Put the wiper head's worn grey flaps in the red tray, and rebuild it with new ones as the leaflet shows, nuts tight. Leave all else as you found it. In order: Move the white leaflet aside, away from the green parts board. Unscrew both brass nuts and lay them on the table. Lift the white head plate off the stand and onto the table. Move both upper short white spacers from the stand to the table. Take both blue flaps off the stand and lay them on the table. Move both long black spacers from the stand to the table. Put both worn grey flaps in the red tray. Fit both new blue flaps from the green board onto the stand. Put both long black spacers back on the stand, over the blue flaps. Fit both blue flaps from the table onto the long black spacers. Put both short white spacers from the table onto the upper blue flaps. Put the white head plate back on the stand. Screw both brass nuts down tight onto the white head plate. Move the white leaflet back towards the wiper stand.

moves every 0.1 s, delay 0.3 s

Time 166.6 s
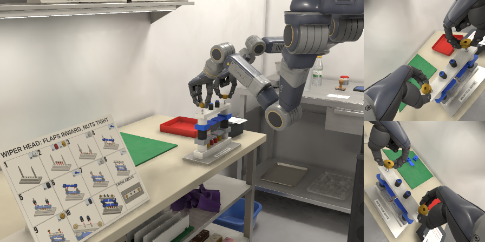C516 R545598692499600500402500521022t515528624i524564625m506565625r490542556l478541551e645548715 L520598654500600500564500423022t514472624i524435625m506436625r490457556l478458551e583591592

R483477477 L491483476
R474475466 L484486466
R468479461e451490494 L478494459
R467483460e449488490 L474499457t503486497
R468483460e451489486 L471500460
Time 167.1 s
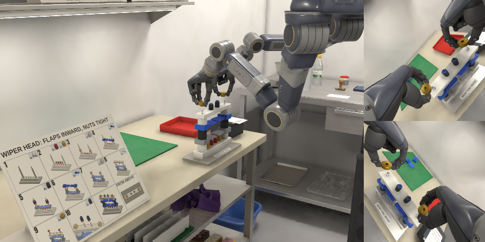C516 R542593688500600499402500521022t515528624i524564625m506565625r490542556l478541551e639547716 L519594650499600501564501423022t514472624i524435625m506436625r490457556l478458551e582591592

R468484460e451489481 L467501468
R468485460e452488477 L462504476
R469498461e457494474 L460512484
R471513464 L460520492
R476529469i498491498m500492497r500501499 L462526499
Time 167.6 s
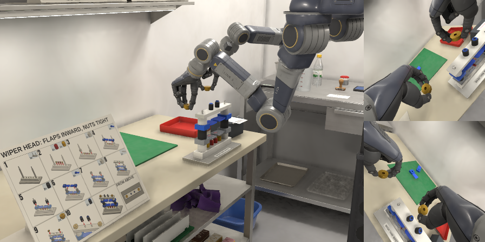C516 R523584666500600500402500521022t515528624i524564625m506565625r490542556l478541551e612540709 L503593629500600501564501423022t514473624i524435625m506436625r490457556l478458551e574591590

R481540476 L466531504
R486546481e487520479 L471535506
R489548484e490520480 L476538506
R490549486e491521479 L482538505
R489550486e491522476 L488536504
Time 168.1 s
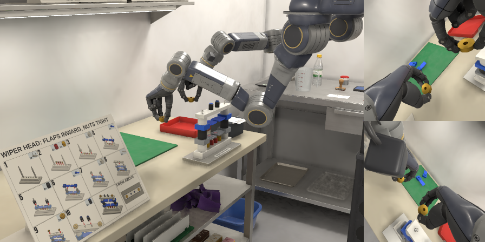C516 R508594648501600500402501521022t515528624i524564626m506565625r490542556l478541551e594544695 L481606626501600500564500423022t515473625i524435625m506436625r490457556l478458551e564587592

R489550485e491521473 L492535503
R490550485e491520471 L496536502
R490549486e492519468 L498536501
R491548488e492517466 L500535501
R494543492 L501532501
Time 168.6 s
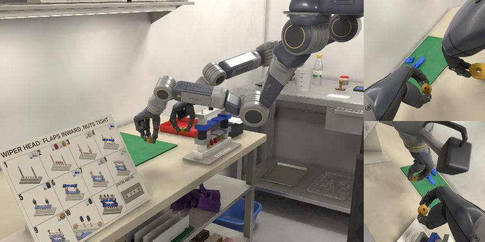C516 R501621640501600500402501521022t515528624i524564626m506565625r490543556l478541551e588555682 L471626628500600500564500423022t515473625i524435625m506436625r490457556l478458551e560586591

R498538496 L501530500
R500530499 L502524500
R502522501 L502518501
R502511501 L502510500
R502503501500501501500
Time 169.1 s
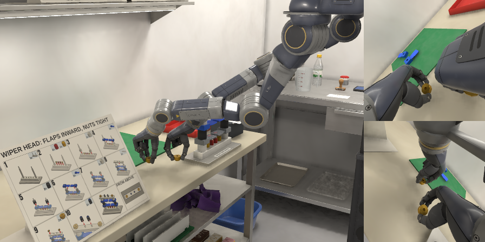C516 R496646634501600500402501521022t515528624i524564626m506565625r490543556l478541551e585563665 L470645628500600500564500423022t515473625i524435625m506436625r490457556l478458551e559587588

hold
L501499501
Rt502513497i498493498m500494498 Lt501488497i498508498m500503499
Rt501505499i499497499m500497499 Lt501495499i499503499m500501500
Rt500499500i500501500m500501500 Lt500501500i500499500m500499500
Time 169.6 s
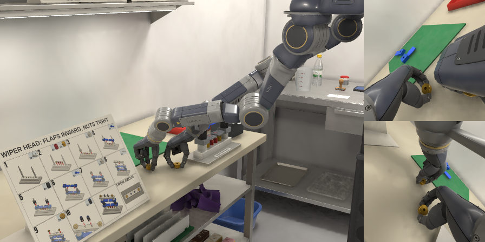C516 R496652634499600500402500522022t514527624i524563626m506565625r490543556l478541551e585566661 L470651628500600501564501423022t515473625i524435625m506436625r490457556l478458551e559587588

Rt500498500i500502500m500502500 Lt500502500i500498500m500498500
Rt500497500i500503500m500503500 Lt500503500i500497500m500497500
Rt500496500i500504500m500504500 Lt500504500i500496500m500496500
Rt500489500i500514500m500511500r500500503l500500502 Lt500509500i500490500m500490500r500502503l500502503
Rt501485500i500519499m500511500r500499504l500499503 Lt501510500i500489500m500489500r500503504l500501503
Rt501484500i500518499m500509500r500498507l501498506 Lm500491500r500502506l501502506
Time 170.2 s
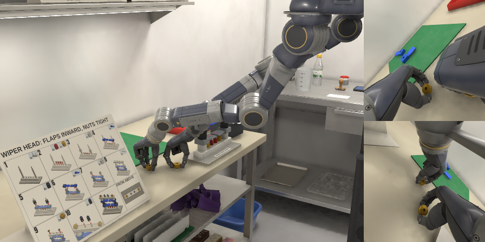C516 R495652634499600500402500522026t514525624i524565625m506567625r490543556l478541551e585566661 L470651628500600501564501423027t514475625i524433625m506434625r490457556l478458551e559587588

Rt501488500i500513499m500506500 Ll501500504
Ri500500501r500500504l500500503 Ll500500503
Rt500499500i500498501r500500504l500500503 Lr500500502l500500502
Rt500506500m500500501 Lr500500502
Rt500513500i500496500m500496500r500499500l501500501 Lr500500502
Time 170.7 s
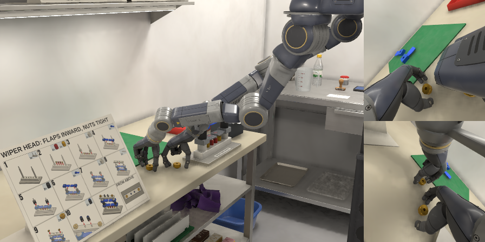C516 R495652634500600500402500522058t515509624i524585624m506578625r490541562l479539556e585566661 L470651628500600501564501423049t515485625i524421625m506421625r490460562l478460556e559587588

Rt501517499i500493500m500493499r500500497l501500497 Lr500500502l501500501
Rt501516499i500493500m500493499l501500497 Lr500500502
Rt501513498i500494499r500500497
Rt500503499i500495499m500501500r500500497l500500498 Ll500501501
Rt499489501i500501500m500506501r500500502l500499502
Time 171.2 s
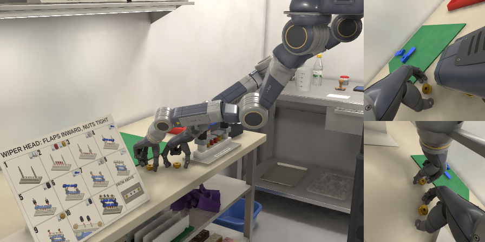C516 R496652634500600500402500522049t515515624i524581625m506577625r490540565l479540558e585566661 L470651628500600501564501423050t515486625i524421625m506421625r490460565l478460558e559587588

R503498500i500503501r500500502l500500504 L501496500
R503494500t499489502i500504501l500500504 L502493500
R503479502r500500502 L502482500
R504462504499501500500t500498500r500500502e501486527 L501470499e502498506
R508454508499502500500i500499500e503483533 L502463500e502497507
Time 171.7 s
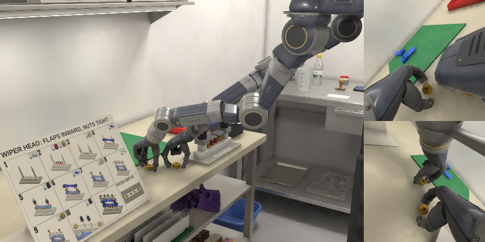C516 R495652634499600500402500522040t516522623i524577625m506576625r490540563l479539557e585566661 L470651628500600501564500423050t515486625i524421625m506421625r490460566l479461559e559587588

R512452512498503500500t500501500i500499500e507485534 L503462501e500497506
R514451514498504500500e509485533 L504462501e499496506
R514450515498505500500e509484529 L505463502e499495507
R514451515498505500500e509484526 L507463503
R514451514498504500500e509483524 L510463504501499499500
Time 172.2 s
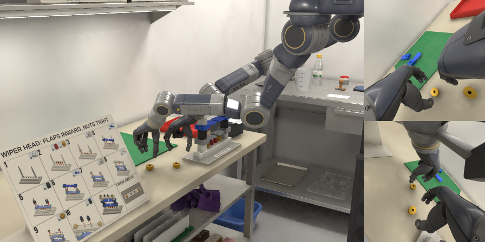C516 R498633637499600498403499525051t515514624i524579626m506579625r490540566l479539560e587560675 L470635628499600501564501423050t515486625i524421625m506421625r490460566l478461560e560587590

R513451514498504500500e508482521 L513462505502497498500
R513451514498505500500e508482519 L516462507502495498500
R515452516498505500500e509481519 L519464509502495498500
R516453518498505500500e511482519 L523466511502495497500
R521459523498505500500e516486520 L527470513502495497500
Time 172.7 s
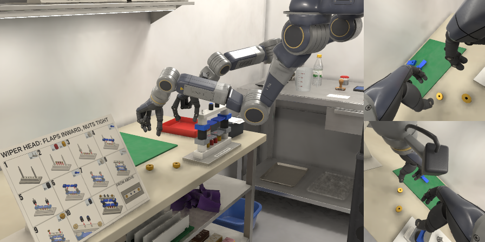C516 R505606645497600495406499533050t515514625i524579626m506579625r490540566l479539560e592551690 L474615630501600502566501425050t515486625i524421625m506421625r490460566l478461560e562585593

R526468528497505500500e523490523 L530474514502495497500
R530484533497505501500e533500525 L534482516502495497500
R533500537498505501500e539508523 L536489518502495497500
R534511538498505500500e543512520 L538495518502495498500
R533515537498504500500e545514516 L538498518502495498500
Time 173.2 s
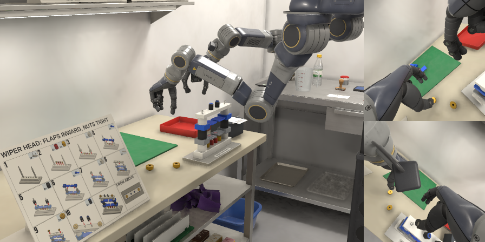C516 R515583656495599491409500542050t515514625i524579626m506579625r490540566l479539560e601543702 L487597637505600507573501432050t515486625i524421625m506421625r490460566l478461560e567585598

R532515536499504501500e548514513 L538500518502495498500
R532515536499505501500e548513509 L537501517503495498500
R532517535498505500500e548513505 L533505515503495498500
R529519532498504501500e546512501 L527512512502496498500
R520524523499503501500 L517519507501498498500
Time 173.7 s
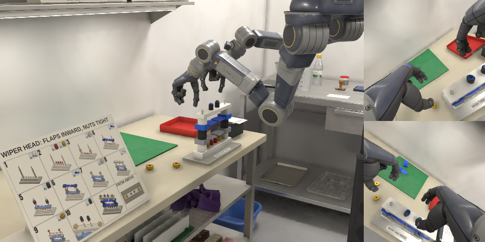C516 R533588677492599488414499550050t515514625i524579626m506579625r490540566l479539560e626549712 L508594648507599511580501440050t515486625i524421625m506421625r490460566l478461560e580589596

R511530511 L506523502
R504530503 L500522499
R501524499 L499519498
R500514498 L500512498
hold
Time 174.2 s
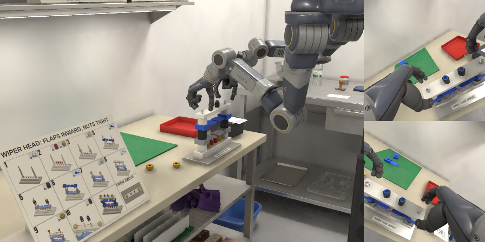C516 R546601692490598485417500556050t515514625i524579626m506579625r490540566l479539560e647557712 L520602654509598515583500444050t515486625i524421625m506421625r490460566l478461560e587593589

L502500499
hold
hold
hold
L499499498
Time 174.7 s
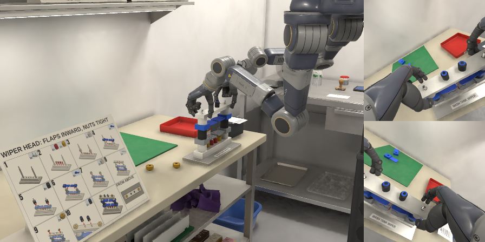C516 R546608692490598486417500556050t515514625i524579626m506579625r490540566l479539560e648561710 L520608654510598515583500444050t515486625i524421625m506421625r490460566l478461560e588594585

hold
L500499498
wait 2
R500499498t500502500i500497500m500498500 Lt500497500i500503500m500502500
Rt500505500i500495500m500495500 Lt500495500i500505500m500505500
Ri500494500 Lt500495500
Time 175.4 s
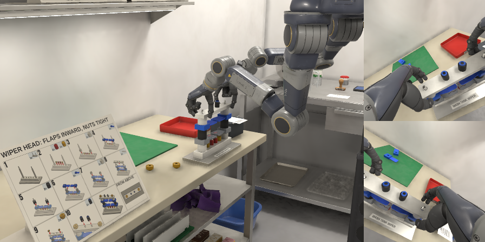C516 R546608692490598486417500556050t515514625i524579626m506579625r490540566l479539560e648561710 L520607654510598515583500444050t515486625i524421625m506421625r490460566l478461560e588594586

Rt500505500i500494500m500495500 Lt500495500i500505500m500504500
Rt500505500i500494500m500495500 Lt500495500i500505500m500504500
Ri500494499m500495500 Li500505500m500504500
Rt500501499i500498499m501500500 Lt499500500i500501500m500504500
Rt500507498i500497499m500499499l500500499 Lt500495499i499502500m500501500
Rt501513497i499494499m500496498r500500497l500500497 Lt500489498i499504499m500503499r500500497l500500498
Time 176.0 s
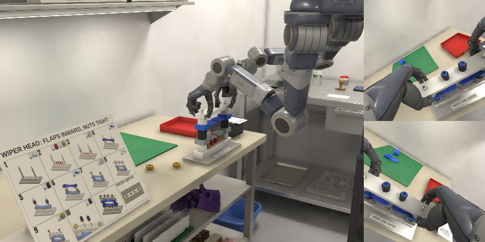C516 R545607692490598486417500556038t515520625i524572626m506573625r490540566l479539560e648561710 L520608654510598515583500444038t515480625i524427625m506427625r490460566l478461560e588594586

Rt501516497i499492499m500494498l501500497 Lt501483496i499507498m500505498l501500497
R501497499r500500497 L500498499t501485497m500506498r500500497
R500483499i499491498m500494498r500500497l501501498e496489506 L500483498t501485497i499508499m500507498r500500497l501499497
R500465497l501500498e493481510 L500465497i499509499r500500497
R501464484500502500500r500500497l500500498e488485507 L498465486500502500500l501499498
R502476467500504500500r500500497l500500498 L496476471500504500500r500500497l500500498
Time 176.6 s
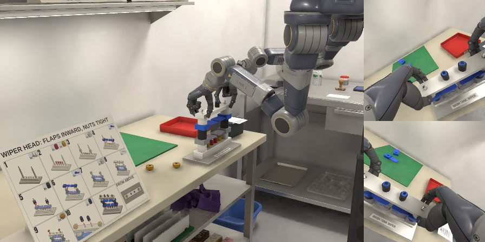C516 R546607692490598486417500556036t515521624i524572626m507572625r490540563l479539557e648561710 L520607654510598515583500444035t515478624i524428625m506428625r490460563l479461557e588594586

R501488455500505500500 L493488461500506500500
R500495450500506499500r500501497l500501498 L491496456500507500500i499508498r500499497l500500498
R498499449500507499500e458506490 L489499456500507500500
R495500450501507500500e453505486 L486500458500507500500
R491500453501506500500r500501499l500501498e450505480 L482500460500507500500r500499498l500499499
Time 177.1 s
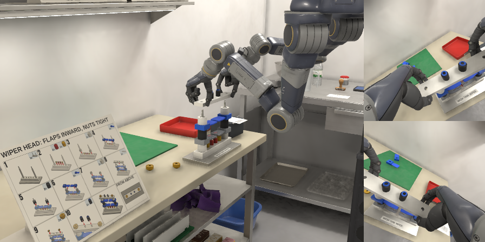C516 R546594681489598486420500560036t515521624i524571626m507572625r490540559l479540554e640556712 L518594644510598514580500440035t515479624i524429626m506428625r490460559l479460554e584592589

R487500454500506500500e449504475 L479500461500506500500
R481502457500506500500e451503471 L474502464500506500500
R477505460500506500500r499501499e455502468 L469505468500506499500r499499499l500499499
R474511465500506500500e462502468 L466511473500506500500
R473517470500507500500e469503467 L465517478500507500500
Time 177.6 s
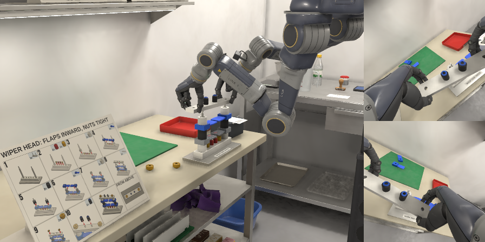C516 R542594654488599488429500570036t516521624i524571625m507572625r490541557l478541551e614560702 L509594621511598513571501430035t515479624i524429625m506428625r490458557l478459552e578593586

R473522475500507500500e475504468 L465522483499507500500
R473526478500507500500e479504469 L465525487499507501500
R475530482500506501500e483505470 L467529491500506501500
R477533485500506501500e487506472 L470532493500506501500
R481536487499505500500e491507473 L476534494500505501500
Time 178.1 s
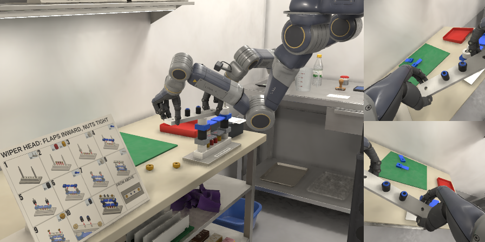C516 R527602636487599490438500579036t516521624i524571625m507572625r490542556l478542551e594561684 L490602607515598511562500421035t515479624i524429625m506428625r490458556l478458551e563588588

R485537490500504500500e494508475 L481535495500504501500
R490538494500503501500e498509480 L487536497
R493538497e500509484 L491536497
R496538499e502509486 L495536498
R498538500e503510486 L498537499
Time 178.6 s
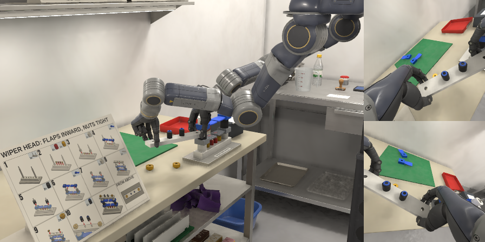C516 R514621627486599491447500585036t516521624i524571625m507572625r490542556l478542551e587565668 L474621603516598510552500415035t515479624i524429625m506428625r490458556l478458551e551585585

R500537501e503509486 L500536499500500501500
R501535502e503508487 L501533500
R502529502 L501527500
R502521502 L501520500
R502512501 L501510501
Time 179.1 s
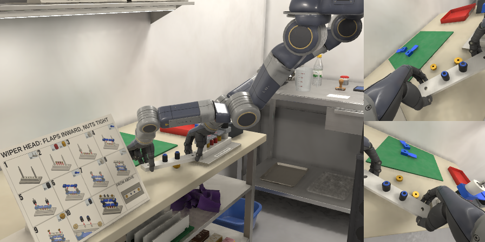C516 R511642626486599491449500586036t516521624i524571625m507572625r490542556l478542551e587570659 L471642602515598510552500414035t515479624i524429625m506428625r490458556l478458551e549585581

hold
L502500500
hold
Rt499512498i499493499m499495500r500501500 Lt502487498i500506499r500499500
Rt500505500i500497500m500498500 Lt501494499i500503499m500502499
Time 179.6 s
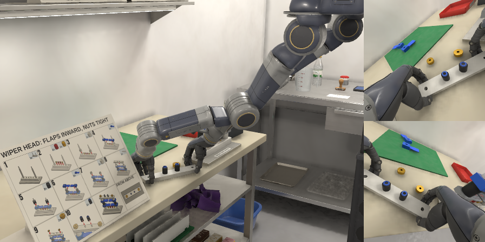C516 R511651626485599491449500586036t516521624i524571625m507571624r490542556l478542551e588572654 L471652602515598510552501415035t515479624i524429625m506429625r490458556l478458551e548585580

Rt500499500i500501500m500501500r500499500 Lt500501500i500499500m500499500r500501500
Rt500499500i500502500m500502500r500499500 Lt500502500i499498500m500498500r500501500
Rt500498500i500504500m500504500 Lt500503500i499497500m500497500
Rt500497500i500504500m500505501 Lt500503500i500496500m500495501
Rt500496500i500505500m500507501r500500503l500499503 Lt500504500i500495500m500493501r500500503l500501503
Rt499496499m500508501r500499503 Lt500504500m500493501r500501503
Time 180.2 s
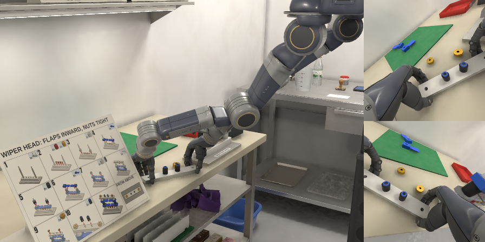C516 R511652626485599491448500586039t516519625i524573626m507572624r490542556l478542551e588572654 L471652602515598510552501415039t515481625i524428625m507428624r490458556l478458551e548585580

Rt499498500m500509502r500499507l501498506 Lt500502500m500492501r500501507l501502506
Rt499500500m500508502l500499504 Li500499500l501501503
Rl500500502 Lt500499500m499495501l500500503
Rm499506502r500499503l500500502 Lr500500502l500500502
Rr500500502 Lr500500502
